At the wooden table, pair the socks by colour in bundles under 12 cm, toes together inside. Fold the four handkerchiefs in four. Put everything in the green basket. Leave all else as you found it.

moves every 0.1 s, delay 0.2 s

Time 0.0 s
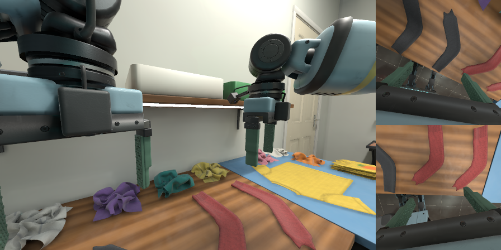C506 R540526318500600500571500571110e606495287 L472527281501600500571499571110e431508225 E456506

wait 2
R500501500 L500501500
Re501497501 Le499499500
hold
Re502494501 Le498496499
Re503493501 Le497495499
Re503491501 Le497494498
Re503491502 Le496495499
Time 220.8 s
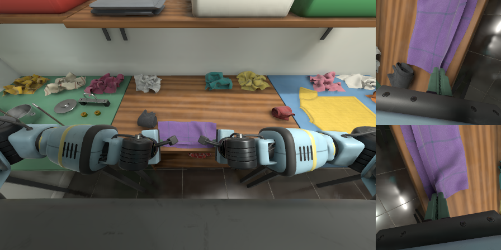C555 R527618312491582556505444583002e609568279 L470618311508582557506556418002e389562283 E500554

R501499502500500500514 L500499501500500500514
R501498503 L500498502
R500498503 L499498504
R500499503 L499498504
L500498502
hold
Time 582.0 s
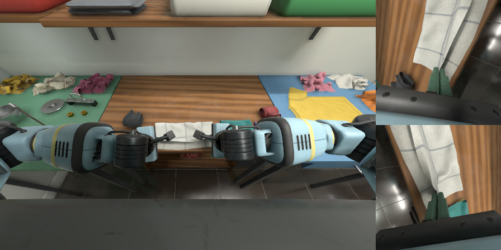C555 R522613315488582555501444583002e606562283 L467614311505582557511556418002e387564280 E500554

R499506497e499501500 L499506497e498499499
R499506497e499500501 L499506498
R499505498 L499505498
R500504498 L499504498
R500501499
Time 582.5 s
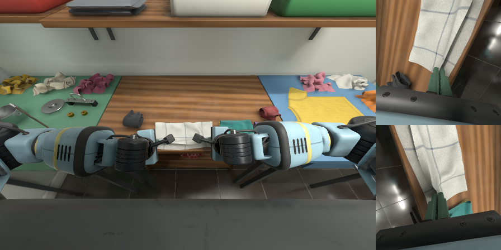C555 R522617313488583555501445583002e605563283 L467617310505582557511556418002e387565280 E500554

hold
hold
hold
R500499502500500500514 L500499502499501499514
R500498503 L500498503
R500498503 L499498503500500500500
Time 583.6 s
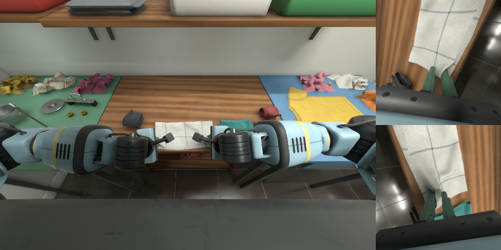C555 R521616314488583555501444583016e605563284 L466616311506583556511555417016e386564280 E500554

hold
R500500496 L500500496
R501499492 L501500491
R501498488 L501499488
R501497487 L501497487501500500500
R501493487 L501492487
R501488489 L501487489
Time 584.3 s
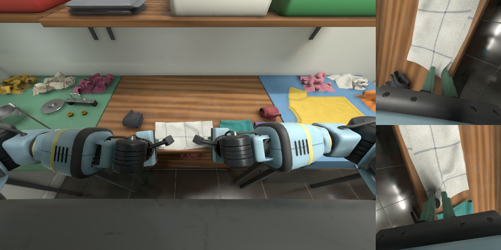C555 R522616310488582555501444583016e605564283 L467616307506583556511555417016e386565279 E500554

R500484493 L501484493
R500483497 L500484497
R500484499 L500484500
R500486500 L500486500
R500489501 L500489500
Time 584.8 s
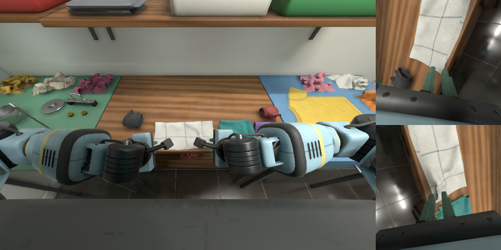C555 R522608306488582555501444583016e605560284 L467608303506582557511556418016e387563281 E500554

R500493500 L500492500e501492503
R500496500
hold
hold
L500500500
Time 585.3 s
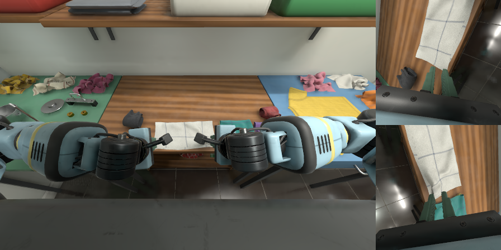C555 R522604306488582555501444583016e605559285 L467604303506582557511556418016e387560282 E500554

R499500501 L500500500500499500500
R499499504499498497500 L500499501499498499500
R498498507498495495504 L500499502497496499504
R497497510497493493500e495486507 L501499503496494498500
R496496513495491492500 L502499503495492496503
R496496515494489490500 L502499503495491496500
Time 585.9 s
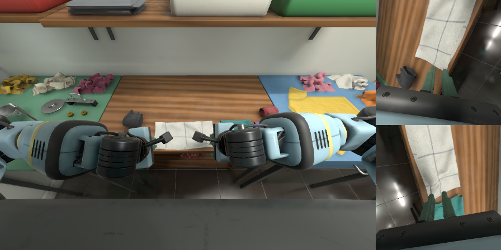C555 R522603308490584553494446584020e604555287 L467604304504584554515553417020e388560283 E500554

R496496515494488490505 L503498504495490496500
R495497515494488490500 L504499504495490495500
R495497515494488490503 L504499503495490495505
R494498514495487491500 L505499503495489496500
R494498513495487492503 L505500504495489496503
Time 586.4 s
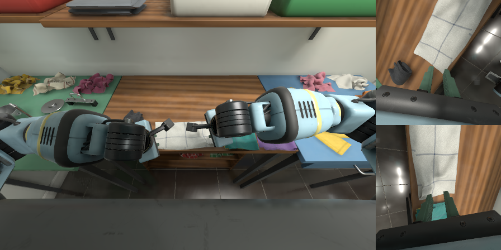C555 R519602316496591541466460585028e597548291 L469603306502588547534543417027e390562284 E500554

R494499512494487493500 L506500503496489495500
R493499511494487493500 L506500503497488495503
R492499510495487495500 L506500503497488496500
R492499510495487496505 L507500503497488496503
R493500508495487497500 L507500503498488495500
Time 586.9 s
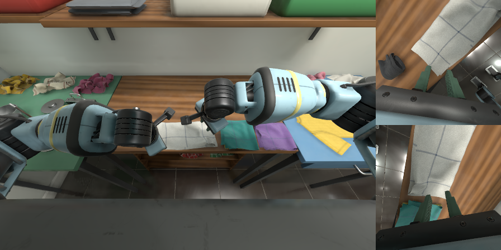C555 R515601323500595531441475577031e591544295 L472603308500592539555533423034e395564286 E500554

R492500507494487497504 L507501503499488495503e508503503
R491501506494487498500 L508501503499487496500e508495507
R490502506494487499504 L509501503499487496504e509492508
R491503506494486499500 L510501502499487495500e510499505
R490503506494486498503 L510502502498486495504e511503504
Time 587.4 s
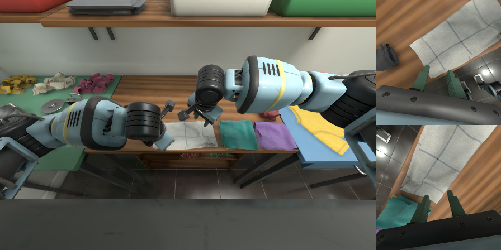C555 R511601327499598520422486562044e585544296 L476603309499593536575525438044e400564289 E500554

R490504505494486498500 L511503502498486495500e512499505
R490504505494486499504 L512503503499486495503e512496506
R490505504494486499500 L513503503499486495500e513500505
R489506503494485499504 L514504502499486495504e514505504
R489506503494485499500 L515504501499485495500e516506504
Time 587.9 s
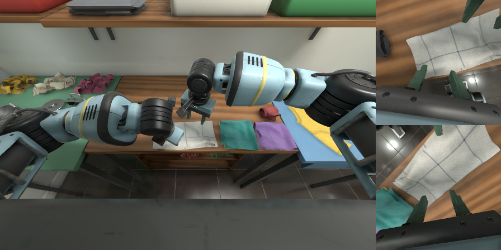C555 R505603330498600507408495540051e577545298 L482605310499594533590515460051e407564291 E500554

R489506503494485499503 L515504501499485495503e516503504
R489507503494485500500 L515504502499485495500e516503503
R488508502494485500503 L516505502499484495503e516505502
R489507501495487500500 L515505501499486495500e514501503
R491506500496488500500 L513504501499488496500e511495505
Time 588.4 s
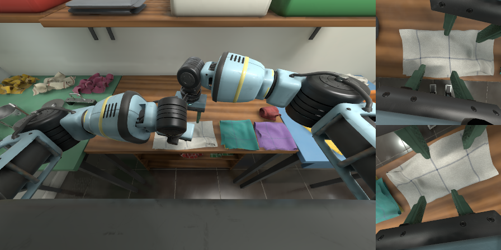C555 R499607332498600495401499512061e567547300 L490607311498595530599506487061e416567293 E500554

R494505500497491500500 L510503501500491497500e509496504
R495504500498494500500 L507502501500494498500
R497502500499497500500 L503501500500496499500
hold
hold
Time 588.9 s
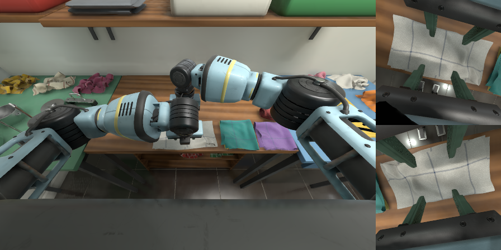C555 R495609332500599488400499494061e561549300 L496608312498596529600500506060e420566295 E500554

L500500500
hold
R500502500 L500503500
R500506500 L501506500
R500510500500500499500 L501510500500501500500
R499512500 L501512500
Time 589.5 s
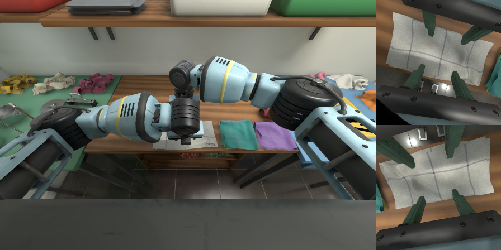C555 R495610332500599488400499494061e561549300 L496610312498596529600500507060e420566294 E500554

R499512500 L500512500
R500511500 L501511500
R500508501 L501509501
R499506500 L501507500
R499503500
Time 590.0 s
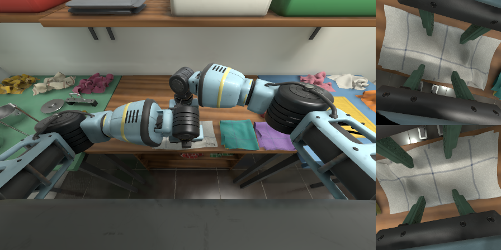C555 R494616332501599488400500494061e559552299 L497616312499596529600500506060e420569293 E500554

R500501500
hold
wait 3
R500502500 L500502501
R500503500 L500503501
R500504499 L500504501
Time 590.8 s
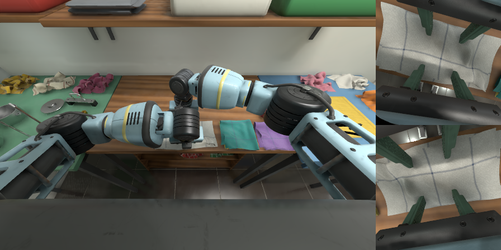C555 R494617332501599488400500494061e559553299 L497617312499596529600500506060e420570293 E500554

R500504499 L500503501
R500504500 L500503501
R500503500 L500503501
R500503499 L500504501
R500504499 L499504501
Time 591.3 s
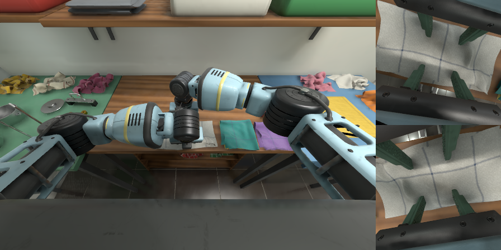C555 R494619332501599488400500494061e559554299 L497619312499596529600500506060e420571293 E500554

L499504501
R500504500500500499496 L499504501499500500496
hold
hold
hold
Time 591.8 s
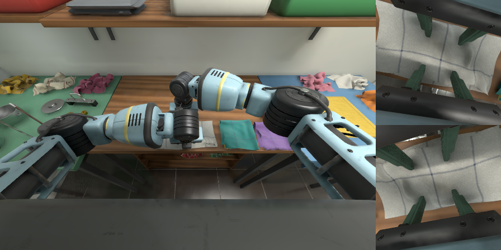C555 R494619332501599489400500494057e559554299 L497619313499596529600499506057e420571293 E500554

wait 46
R502504499499500499494 L499504501500500500494
hold
R501504500
hold
R501505500500500499494 L500504500500500500494
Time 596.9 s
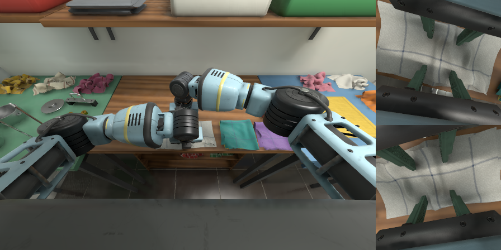C555 R494619332501599488400500494051e559554299 L497619313499596529600499506051e420571293 E500554

hold
R502504500499500499495 L500505500500500500495
hold
R501504500500500499494 L500504500499500500494
hold
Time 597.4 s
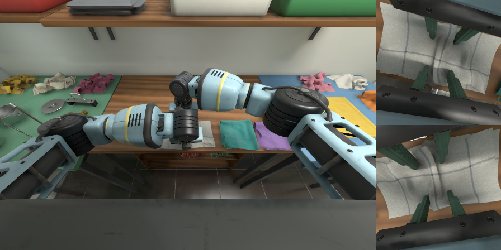C555 R494619332501599488400500494040e559554299 L497619313499596530600499506041e420571293 E500554

hold
L499504500
hold
hold
hold
R502505500
hold
R502504500
hold
L500505500
hold
L499504500
R501505500
hold
R502504500
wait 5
R501505500
hold
hold
R502504500
L500505500
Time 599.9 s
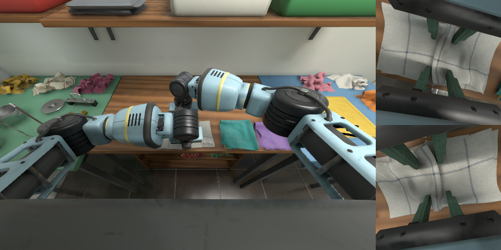C555 R494619332501599489400500494035e559554299 L497619313499596529600499505035e420571293 E500554

hold
L499504500
hold
R501505500
hold
R501504500
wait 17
R501505500499500500495 L500505500500500501494
hold
R502504500500500499497
L499504500499500500500
